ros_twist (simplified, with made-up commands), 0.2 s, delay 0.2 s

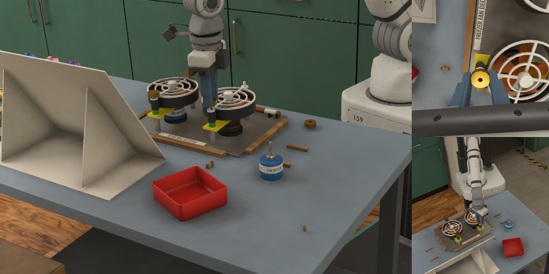R 589 -135 119, 1 0 -100, -89 -45 -1, 25. Base. Camera 1481 894 699, -58 -68 -44, -74 67 -7

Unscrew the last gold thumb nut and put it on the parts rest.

twist: {linear: {x: 0.001, y: 0.000, z: 0.037}, angular: {x: 0.00, y: 0.00, z: -0.12}}
gripper: {position: 0.000}
cmd_vel: {linear: {x: 0.000, y: 0.000}, angular: {z: 0.00}}
